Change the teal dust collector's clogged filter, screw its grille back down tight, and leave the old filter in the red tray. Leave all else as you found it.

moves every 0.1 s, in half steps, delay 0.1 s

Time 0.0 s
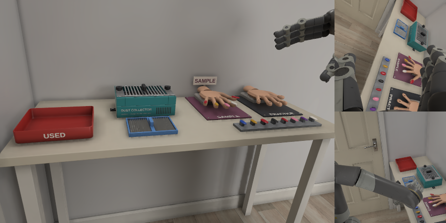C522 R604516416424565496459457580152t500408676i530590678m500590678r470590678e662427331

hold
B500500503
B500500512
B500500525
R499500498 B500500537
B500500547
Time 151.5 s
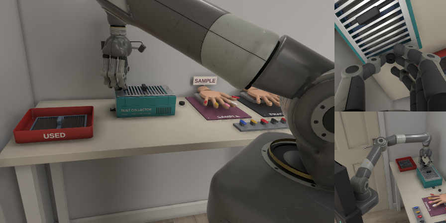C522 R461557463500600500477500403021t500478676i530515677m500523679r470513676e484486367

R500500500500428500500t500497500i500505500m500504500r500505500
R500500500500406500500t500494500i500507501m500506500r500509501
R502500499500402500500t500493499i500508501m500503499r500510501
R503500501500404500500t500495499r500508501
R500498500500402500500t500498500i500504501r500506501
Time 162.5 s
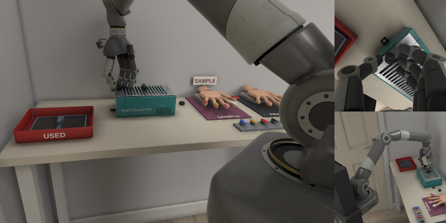C522 R461558463501600500546499589033t500471676i530527678m500527678r470527678e503466376

R500500500498394501500
R501500502500394500500
R500500500500394500500
R500500500500394500500
R500500500500394500500
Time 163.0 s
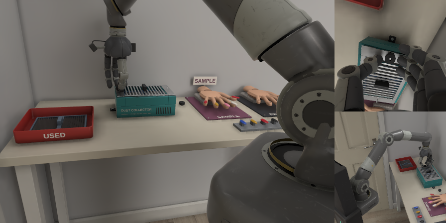C522 R461558463500600500448500585033t500471676i530527678m500527678r470527678e510463381

R500498500498394501500e518496512
R500500500498394501500
R500502500500396500500
R500500500500398500500
R500498500500398500500
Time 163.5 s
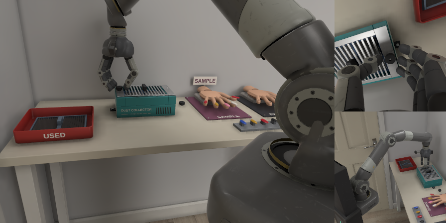C522 R461557463500600500400500490033t500471676i530527678m500527678r470527678e517462385

R500500500500398500500
R502500499500398500500
R500500500500400500500
R500500500500400500500
R501500502500400500500
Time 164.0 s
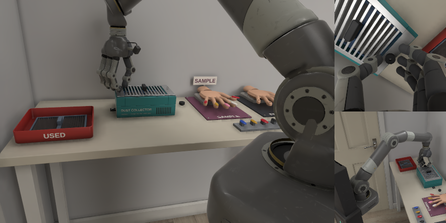C522 R461557463500600500444500417033t500471676i530527678m500527678r470527678e522462389

R500500500500414500500
R500500500500432500500
R500500500500444500500
R500500500500448500500
R500500500500464500500e515506514
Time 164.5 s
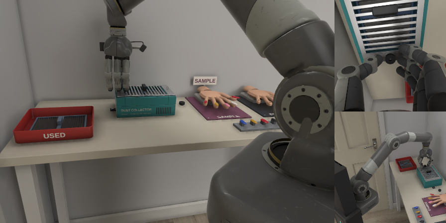C522 R461557463500600500513500401033t500471676i530527678m500527678r470527678e525462392

hold
hold
R499500498500500500500
Rt500502500i500499500m500498500r500499500
R502500499500502500500t500506500i500496500m500495500r500495500
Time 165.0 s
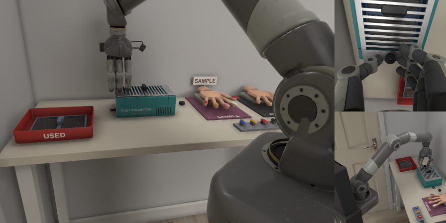C522 R461558463500600500524500403032t500471676i530527678m500526678r470527678e527463394

R502498499500504500500m500495500
R500498500500504500500t500506500i500496500m500495500r500495500
R500500500500504500500t500506500i500496500m500494500r500495500
R500500500500506500500t500500499i500496500m500499499r500495500
R500500500500510500500i500496500m500500499
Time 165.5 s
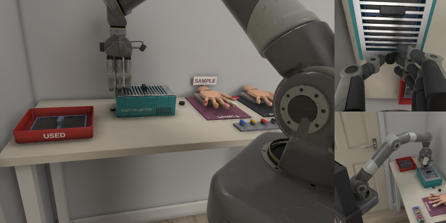C522 R461557463500600500521500402022t500476677i530521678m500522679r470520678e527463393

R500500500500524500500t500505498i500501500m500496499r500500499
R500500500500542500500t500510497i500499499m500494499r500499499
R500500500500566500500t500514496i500497499m500491498r500497499
R500500500500586500500r500496499
R499500498500596500500i500497499m500490497
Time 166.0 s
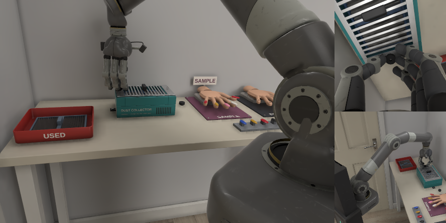C522 R461557463500600500479500402020t500479675i530518677m500522679r470517677e526462392

R499500498500600500500
R499500498500602500500m500489497
R499500498500602500500
R497500499500600500500
R497500499500602500500
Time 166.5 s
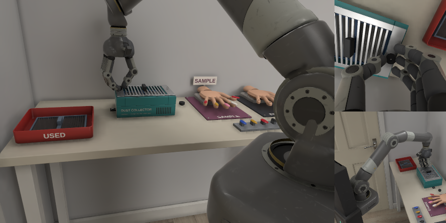C522 R461557463500600500407500462020t500480675i530516676m500523679r470515676e521462389

R498500501500606500500
R498500501500606500500
R498500501502606499500
R498500501502606499500
R499500503500606500500
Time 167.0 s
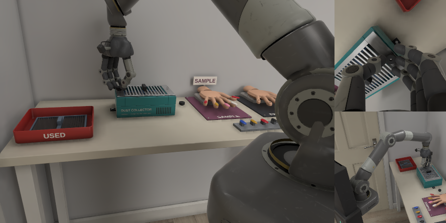C522 R461557462500600500426500567020t500480675i530516676m500523679r470515676e515462383

R499500503500604500500
R499500503502604499500
R502500503502606499500
R502500503500606500500
R502500503500606500500t500510497m500488496
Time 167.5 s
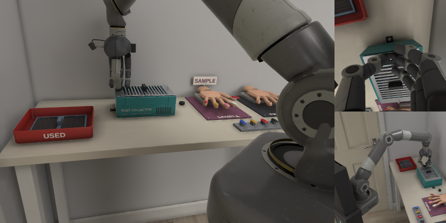C522 R461557462500600500508500600020t500480675i530516676m500523679r470515676e510463380

R502500503502606499500
R504500502502606499500
R504500502500606500500
R504500502500606500500
R503502501501606497500
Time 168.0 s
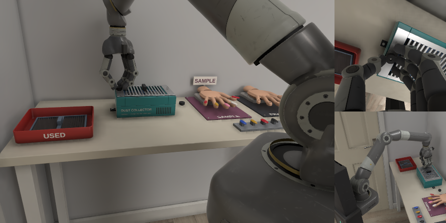C522 R461557463500600500589500545020t500479676i530516676m500522679r470515676e504466376

R503500501501606497500e468522481
R503502501500606500500
R504500499500606500500
R504500499499606498500
R502502499499606498500i500499500r500499500
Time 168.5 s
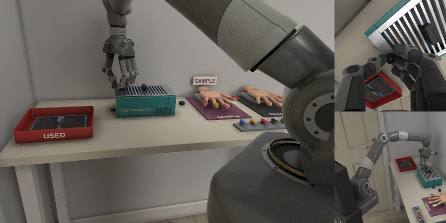C522 R461557463500600500585500447019t500480676i530516676m500522679r470515676e496471372

R502502499500606500500
R502502499500606500500t500509497
R502502499499592498500
R501502497499568498500t500508497i500501500r500501500
R501502497500550500500
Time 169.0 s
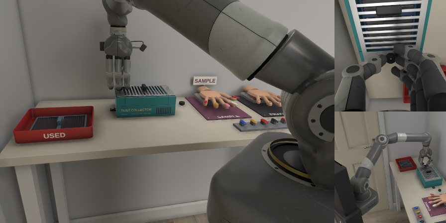C522 R461557463500600500503500400018t500480676i530515676m500522679r470514676e489479368

R500502500500546500500t500506498i500502501m500490497
R502504499497544499500t500503499i500503501m500492497r500503501e479536495
R499504498498532501500e474542494
hold
Rm500493498
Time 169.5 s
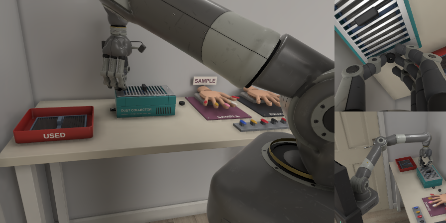C522 R461557463500600500471500404018t500480676i530518677m500520678r470517677e484486366

hold
R500500500500500500500
hold
hold
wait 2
R500500500
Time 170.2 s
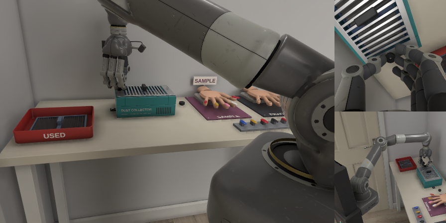C522 R461557463499600500471500404017t500480676i530518677m500520678r470517677e484486366

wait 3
R500504500500498500500t500502499m500496499
R500506500499492498500t500501500m500499500e494514502
R500506500499476498500t500499500i500501500m500501500r500501500e494516502
R500506500500456500500t500498500i500503500m500503500r500503500
R500504500500430500500t500496500i500504500m500503500r500504500
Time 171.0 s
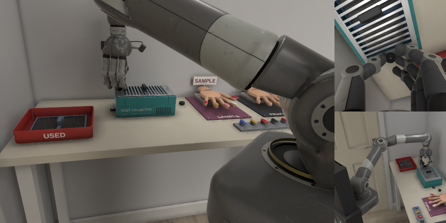C522 R461557463500600500484500401019t500479676i530519677m500521678r470517677e484487367

R500504500500406500500t500493500i500506500m500505500r500506500
R500502500500394500500t500492500i500505501m500506500r500507501
R503500501500402500500t500494500i500504501m500503500
R500498500500440500500t500497500i500503501r500504501
R500500500500480500500r500502500
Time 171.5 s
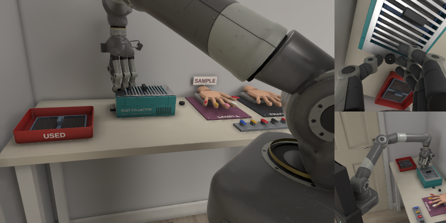C522 R461558463500600500563499423034t500471676i530525678m500527678r470525678e489479368

R500500500
Rt500501500
Rt500504500i500496500m500495500r500496500
Rt500512500i500488500m500488500r500488500
R502502499501502502500t500512500m500488500
R502502499501504502500t500506498i500497499m500497499r500498499
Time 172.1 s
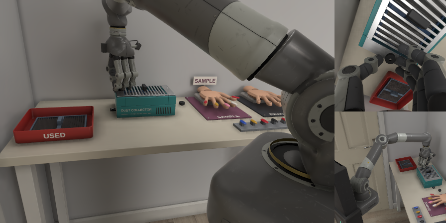C522 R461558463500600500566500425023t500476676i530520678m500522679r470520678e489478368

R500500500500504500500t500510495i500498498m500495497r500499498
R500502500500504500500t500518491i500496497m500491495r500496497
R500502500500504500500t500519492i500494497m500490496r500494497
Rt500519493i500493498m500487496r500493498
R502500499500506500500t500517493
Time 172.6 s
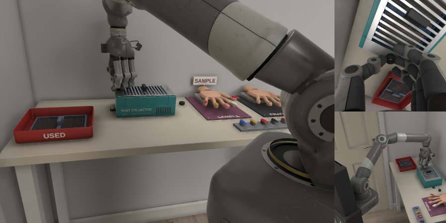C522 R461558463500600500563500423019t500479674i530514675m500522678r470514675e489479368

R502500496500518500500m500485496
R502500496500530500500t500517493m500484495r500498500
R502500496500536500500i500499500
R502502496499538498500m500484495
R501504497499538498500i500499500
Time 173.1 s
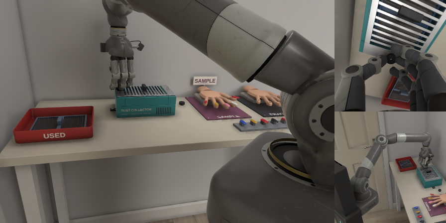C522 R461558463499600501547501412018t500481674i530509674m500522678r470510674e488480367

R501504497498538501500t500513496i500501501m500486496r500501501e488520496
R502504496498538501500t500512496m500485495
R499504496499538498500t500510497i500502501m500486496r500502501
R497504495499536498500t500505498i500504501m500488496r500504501
R495506496498536501500t500500501i500505502m500490497r500505502
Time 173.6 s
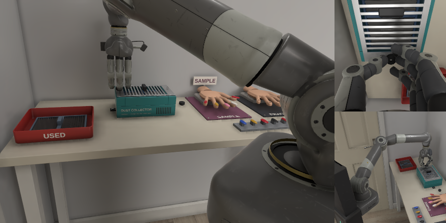C522 R462557463500600501511501401016t500483674i530510675m500522679r470511675e485485366

R496506498498538501500t500498501i500506502m500492498r500506502
R499506498498536501500
R499506498500522500500
hold
R500508500t500502500
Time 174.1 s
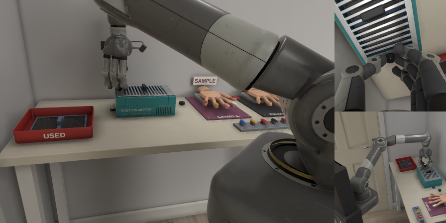C522 R461557462500600501484501401017t500480675i530516677m500520678r470517677e483487365

Rm500495498
R500500500500500500500
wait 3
R500500500
hold
hold
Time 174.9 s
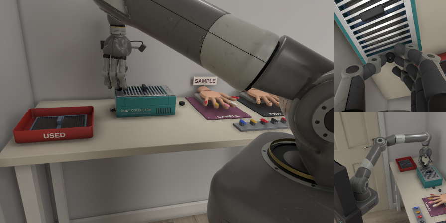C522 R461557462500600501484501401016t500480676i530516677m500519678r470517677e483487365

Rt500503499i500499500m500495499r500499500
hold
R501504502t500501500m500498500
R501508502497498499500t500499500i500501500m500501500r500501500
R503510501t500498500i500503500m500502500r500503500
R501508502500502500500t500497500i500504500m500503500r500504500
R500500500t500495500i500505500m500504500r500505500
R502488499t500490501i500510501m500509500r500509501
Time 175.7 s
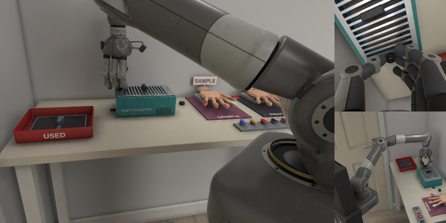C522 R461557463500600501484501401021t500478675i530518677m500522678r470519677e483487366

R507464500502482499500t500489501
R514440503506456498500t500494500m500504500r500506500
R532436505511430498500i500503500
R556448508511410495500r500502500
R573462511512402492500i500501500
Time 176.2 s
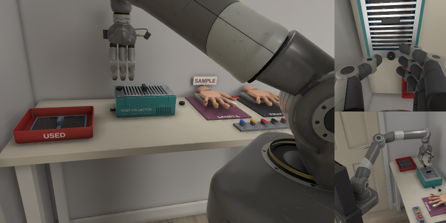C522 R467545464500600506525506403037t500469676i530528678m500529678r470527678e487478363

R578474512512400489500
R580484511514400485500
R583492512513402484500
R584498513514402481500
R585504515514402478500
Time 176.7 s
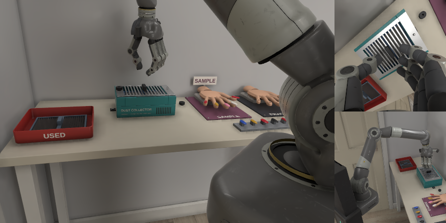C522 R489540468500598519594506466037t500469676i530528678m500529678r470528678e501458358

R583510512513402477500
R583516512513402472500
R581522513513404469500
R578530512513406469500
R573540511514406467500
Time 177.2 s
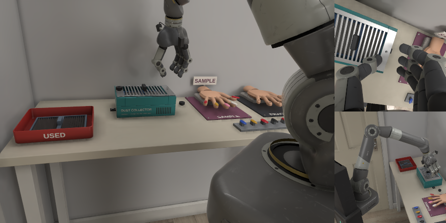C522 R512544472500595532581481556037t500469676i530528678m500529678r470528678e520444358

R567548510513406462500
R556558508514408459500
R545568506514410459500
R529564504510426464500
R513548501507448474500
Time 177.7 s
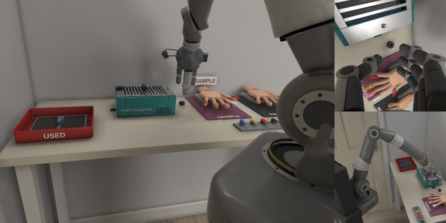C522 R528561475501589545492456589037t500469676i530528678m500529678r470528678e534440365

R502528499504470485500
R502510499
hold
R500500500500500500500
hold
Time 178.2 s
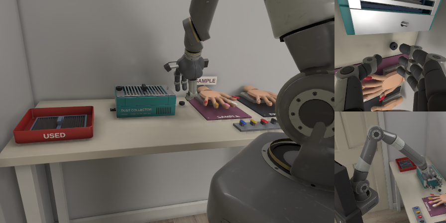C522 R528565475501588547477455586037t500469676i530528678m500529678r470528678e535440367

hold
R500502510493502500500
R495502525478500500500
R491510537467500501500
R490522543460500501500e504552589
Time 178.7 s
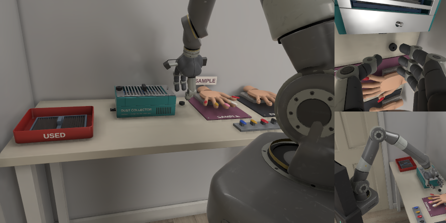C522 R528565478501593537477464591037t500469676i530528678m500529678r470528678e534442371

R489530541458500502500e516564603
R494532538460500501500e515574601
R497538524468500502500e507568578
R497542509479500502500
R498532501491500501500
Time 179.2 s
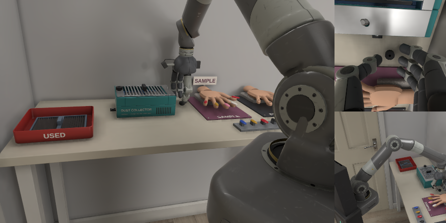C522 R526576486501600501477499597036t500469676i530528678m500529678r470528678e536463398

R500518500
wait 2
R500500500
hold
Rt500504500i500496500m500496500r500496500
Rt500511500i500488500m500488500r500488500
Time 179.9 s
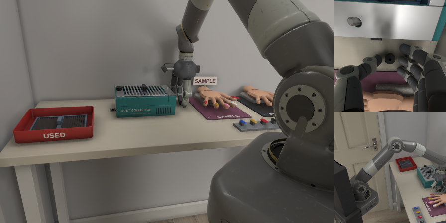C522 R526578486500600500477500597036t500469676i530528678m500529678r470528678e536464399

Rt500511500i500488500m500488500
Rt500501500i500499500m500499500r500499500
Rt500503499i500500499m500499499r500500499
Rt500506498i500500499m500497498r500500499
Rt500508497i500496499m500495498r500497499
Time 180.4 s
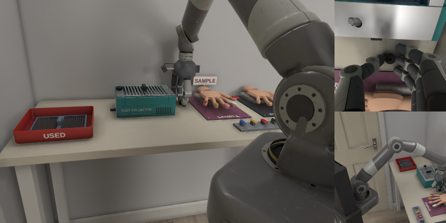C522 R526578486500600500477500597023t500476676i530520678m500522678r470520678e536464399

Ri500497499
Rt500506498i500497499m500493498r500497499
R500494500
R500486500
R500472500m500492498r500499500
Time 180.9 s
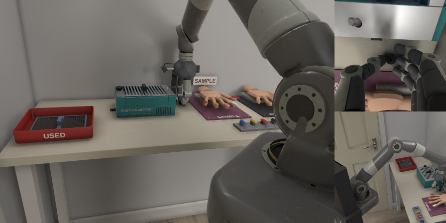C522 R526578486500600500477500597021t500479675i530516677m500523678r470517677e536464399

R500458500
R500442500i500499500
R499434498498494501500
R499442498498460501500
R499456498499422498500
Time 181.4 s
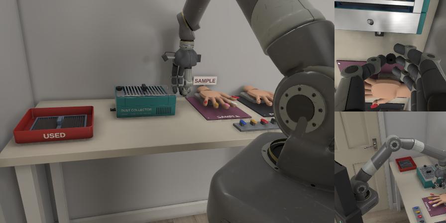C522 R526565486500600500475500597021t500479675i530516677m500523678r470516677e537459395

R494462499499406498500
R491464494500404500500
R489466491500404500500
R485468488498402501500
R479472487497402499500
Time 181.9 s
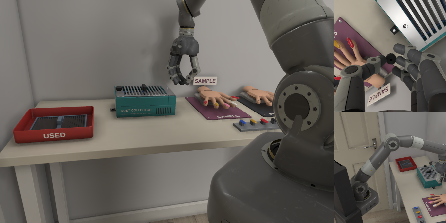C522 R524554485500600500411500545021t500479675i530515677m500523678r470516677e544454393

R477474484499404498500
R473478482500404500500
R472484480498404501500
R472490480498404501500
R471494479500402500500
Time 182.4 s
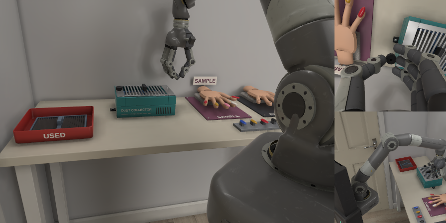C522 R517548480500600500411500455021t500479675i530515677m500523678r470516677e548451390

R471500479500404500500
R471506479500410500500
R481508486500434500500
R491506494498460501500
R495508496498472501500
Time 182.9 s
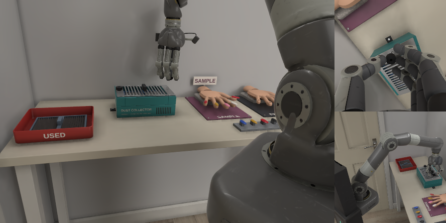C522 R510548475501600500474501403021t500479675i530515677m500523678r470516677e551450389

R495510496500474500500m500491497
R495508496500474500500
R495508496500474500500e529508514
R496510498500476500500e551514526
R500512500500486500500e538514520
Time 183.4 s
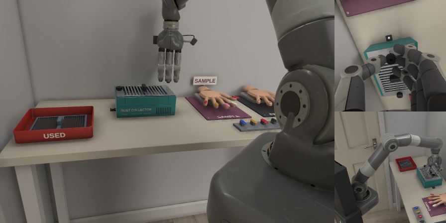C522 R508550474501600500501500400021t500479675i530515677m500523678r470516677e554451391

R498512501
R497510499
hold
R502500499501500502500
hold
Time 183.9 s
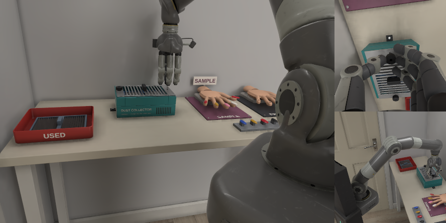C522 R508553474501600500507500400021t500479675i530515677m500523678r470516677e558453394

hold
hold
R500504500
R500506500
R500508500
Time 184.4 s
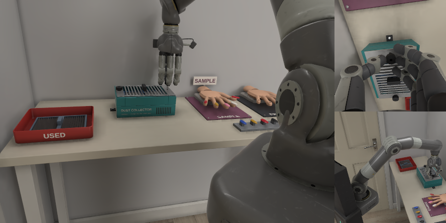C522 R508553474500600501507501400021t500479675i530515677m500523678r470516677e559453394

R500506500
R500506500
R500506500
R500508500
R500508500
